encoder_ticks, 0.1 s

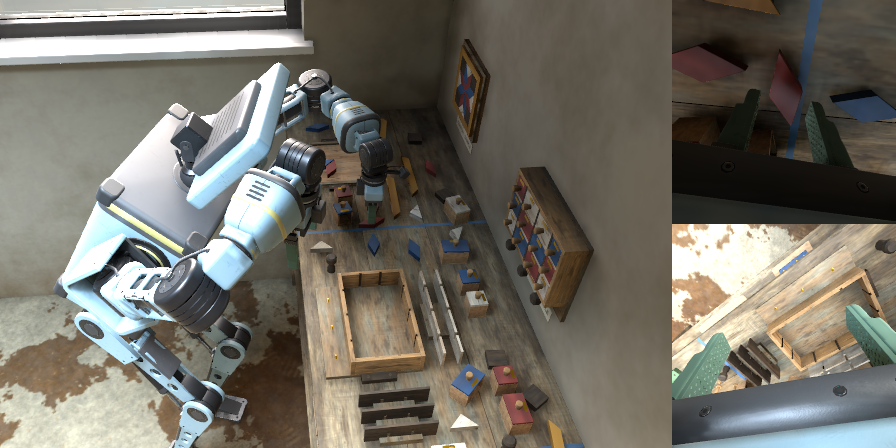R joints 159 27 -86 95 -53 107 -106, 418 -108 313, 0 0 -100, 0 100 0, 110. L joints -38 118 70 112 98 -85 64, 474 324 43, 0 1 -100, 27 -96 -1, 44. Torso joints 351. Base. Camera 719 -977 1211, -19 71 -68, 96 27 2
3858,2360,1068,3123,1443,3265,843,110,1611,3395,2840,3322,3164,1082,2774,44,351,0,0,2048

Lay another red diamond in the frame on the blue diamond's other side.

3858,2360,1069,3124,1443,3265,843,110,1594,3397,2826,3325,3146,1108,2773,44,351,0,0,2048
